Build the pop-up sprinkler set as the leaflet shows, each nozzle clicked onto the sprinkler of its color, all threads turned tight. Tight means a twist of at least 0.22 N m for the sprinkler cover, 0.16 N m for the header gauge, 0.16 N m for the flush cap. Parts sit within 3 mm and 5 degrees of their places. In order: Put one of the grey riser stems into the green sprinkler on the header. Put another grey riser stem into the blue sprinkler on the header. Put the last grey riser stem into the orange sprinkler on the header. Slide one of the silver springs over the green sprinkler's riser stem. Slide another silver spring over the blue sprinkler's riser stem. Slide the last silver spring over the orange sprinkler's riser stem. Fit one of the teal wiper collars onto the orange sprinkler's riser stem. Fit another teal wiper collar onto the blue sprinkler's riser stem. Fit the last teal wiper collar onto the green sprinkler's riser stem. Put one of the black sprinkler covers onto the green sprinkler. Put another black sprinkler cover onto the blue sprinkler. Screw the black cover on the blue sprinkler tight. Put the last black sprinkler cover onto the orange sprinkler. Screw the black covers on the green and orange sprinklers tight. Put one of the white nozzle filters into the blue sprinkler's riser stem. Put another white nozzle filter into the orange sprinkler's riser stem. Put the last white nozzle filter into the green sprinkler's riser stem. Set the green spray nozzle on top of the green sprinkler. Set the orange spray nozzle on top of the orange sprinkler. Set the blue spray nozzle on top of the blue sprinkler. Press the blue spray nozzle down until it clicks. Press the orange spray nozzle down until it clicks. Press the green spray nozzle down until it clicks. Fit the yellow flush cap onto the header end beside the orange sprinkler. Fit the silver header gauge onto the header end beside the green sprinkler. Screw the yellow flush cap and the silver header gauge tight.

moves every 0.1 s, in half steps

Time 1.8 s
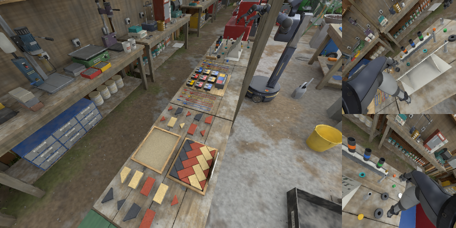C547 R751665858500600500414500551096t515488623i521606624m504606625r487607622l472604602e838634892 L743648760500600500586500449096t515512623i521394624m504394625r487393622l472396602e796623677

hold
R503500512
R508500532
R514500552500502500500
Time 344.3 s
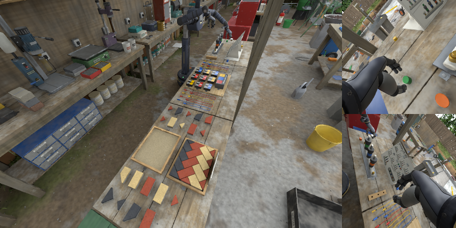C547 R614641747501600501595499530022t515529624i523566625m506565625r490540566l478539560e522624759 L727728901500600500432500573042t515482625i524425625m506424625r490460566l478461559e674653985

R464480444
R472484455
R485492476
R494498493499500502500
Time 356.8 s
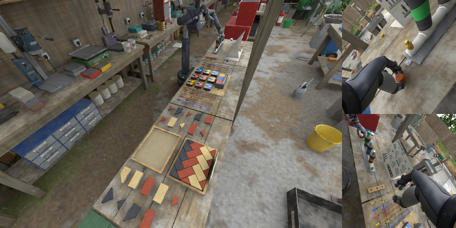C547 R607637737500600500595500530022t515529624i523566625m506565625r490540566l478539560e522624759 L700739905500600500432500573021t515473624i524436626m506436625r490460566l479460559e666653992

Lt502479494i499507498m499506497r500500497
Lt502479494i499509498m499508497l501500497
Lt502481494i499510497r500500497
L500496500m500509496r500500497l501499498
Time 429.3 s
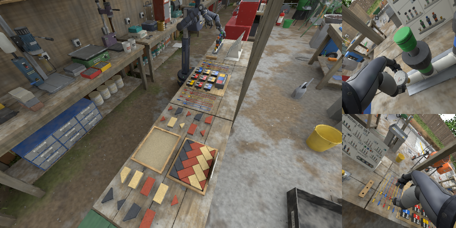C547 R606639738501600500590499456034t515522624i523571626m506571626r490541566l479539559e521638759 L695720880500600500412500547038t515481624i523427625m506428625r490457556l478458551e681666971

L499504502500592500500
L499506502500588500500
L499506502500584500500e496452524
L499504502500558500500
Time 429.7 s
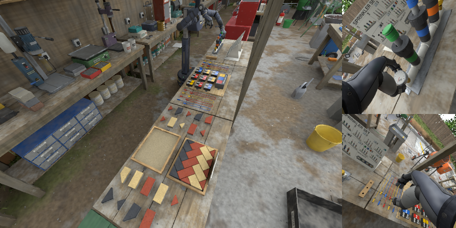C547 R606639738501600500590499455034t515522624i523571626m506571626r490541566l479539559e521638759 L695720880501600500456500590038t515481624i523427625m506428625r490457556l478458551e678655980

hold
L499504502499504502500
hold
Rt500499500i500501500m500501500 Lt500485498i500508499
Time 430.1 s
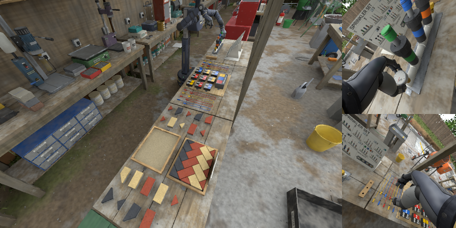C547 R606639738501600500590499455034t515522624i523571626m506571626r490541566l479539559e521638759 L695720880501600500460500592038t515481624i523427625m506428626r490457556l478458551e678654981

R507500508500496500500t500497500i500503500m500502500 Lt500493499i500504499m500504499
R518504519500492500500m500502500 L499500502t500501500i500499500m500499500
R529520533499488502500 Lt500502500i499498500m500498500
R538540543499482502500 L499498502t500503500i500497500m500497500
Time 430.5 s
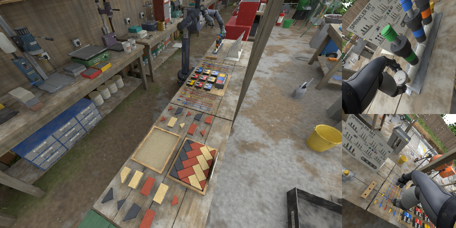C547 R611642743500600499593500462039t515520624i523574626m507573626r490541566l479539559e522638758 L695720880500600500460500592043t515483624i523425625m506425626r490457556l478458551e678654981

R541558549502480501500 L499486502t500504500i500497500m500496500
R542570552503478499500 L500468500i500496500m500494500r500501502l500501501
R544574553501476498500 L500466500500492500500m500496500r500502506l501502505
R545574555500474500500 L500478500500480500500i500499500r500501505l500501504
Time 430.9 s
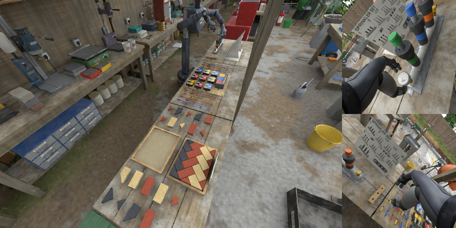C547 R620657754500600500598500479039t515520624i523574626m507574626r490541566l479539559e522637758 L695714881500600500456500590051t515486624i524421625m506420626r490459559l478460554e678652981

R547576556500474500500 L500490500500470500500t500503500i500497500m501498499r500501503l501502504
R548576554501476498500 L501496498500466500500r500500502l501502503e507506490
R548576554501476498500 L501498498500466500500r500500502l501501503
R546576554500476500500 L500496500500466500500m500499500r500500502
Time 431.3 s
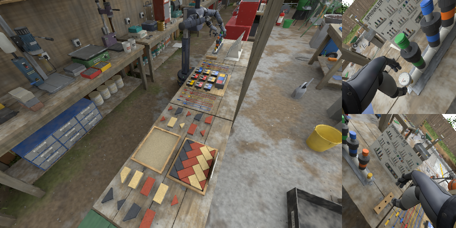C547 R631674767500600500600500498039t515520624i523574626m507574626r490541566l479539559e527636755 L695713880500600500435500576055t515489624i524418625m507418625r490459563l479461558e679653980

R544574553500476500500 L500496500500464500500r500500502
R545574555501476498500 L500496500500464500500r500500502l500500501
R546574554501476498500 L501494498500466500500r500500502l500500501
R546576554500476500500 L501494498500466500500l500500501
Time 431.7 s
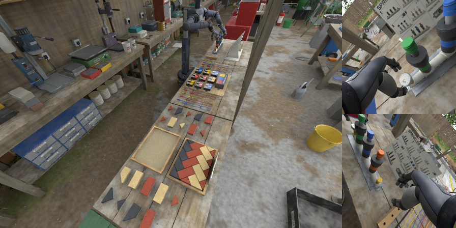C547 R641691779499600500599501517039t515520624i523574626m506574626r490541566l479539559e540637749 L696712880500600499417500556056t515489624i524418625m506418625r490459565l479461559e681657976

R546576554500476500500 L498494499500466500500r500501501
R544576553500476500500e579510481 L498494499502464501500
R540574549500478500500e576510486 L501494498502464501500
R537570541499480497500e571516493 L501496498500466500500
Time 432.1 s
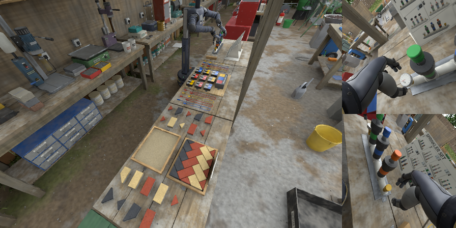C547 R650708790499600500594501534039t515520624i523574626m507574626r490541566l479539559e557640745 L695711880500600500405500531056t515489624i524418625m506418625r490460566l479461559e684660970

R527562532501482498500e556524497 L500496500501466498500e516512464
R518552523500484500500e542520499 L500494500501466498500
R509542513 L500498500500466500500
R503532503 L498502499502464501500
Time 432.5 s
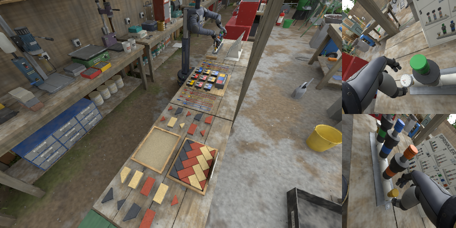C547 R654718795499600500591501542039t515520624i523574626m507574626r490541566l479539559e567644745 L696710880500600499400500505056t515489624i524418625m506418625r490460566l479461559e687664962

R500524500501500498500 L498506499502464501500
R498522499 L498510499500466500500
R498518499 L500514500500466500500
R500514500t500502500i500497500m500498500 L500518500500466500500e504514467
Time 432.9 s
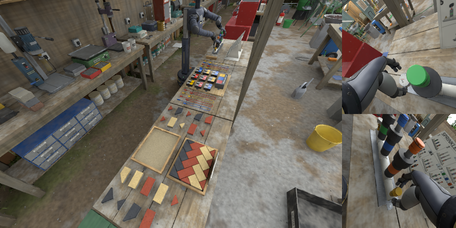C547 R654723795500600500590500543039t515520624i523574626m507574626r490541566l479539559e568647745 L695713880500600500402500478056t515489624i524418625m506418625r490460566l479461559e688669954

R500510500t500506500i500494500m500494500 L500522500500476500500e504504476
R501506498 L500522500
Rt500505500i500494500m500494500 L500520500
Rt500504500i500494500m500494500 L500518500500500500500
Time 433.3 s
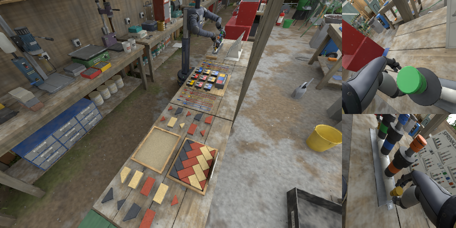C547 R654724794500600500591500542026t515526624i523567626m506567626r490541566l479539559e568647745 L696717880500600500404500471056t515489624i524418625m506418625r490460566l479461559e688670951

Rt500504500i500494500m500494500 L500516500
Rt500504500i500498499m500499499 L500512500
Rt500503499i500496499m500497498 L500508500
Rt501510497i499494498m500494497r500500498l500500498
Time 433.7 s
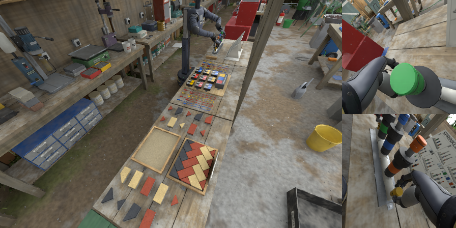C547 R654724794500600500591500543023t515527624i524565626m507565625r490541566l479539559e568647745 L696720880500600500404500471056t515489624i524418625m506418625r490460566l479461559e688672952

Rt501516495i499490497m499491496r500500497
Rt501516495m499490496l501500497 Lt500495500i500505500m500505500
Rm499490497r500500497
Rr500500497l501501497 L500500500t500495500i500505500
Lt500496500i500505500m500505500
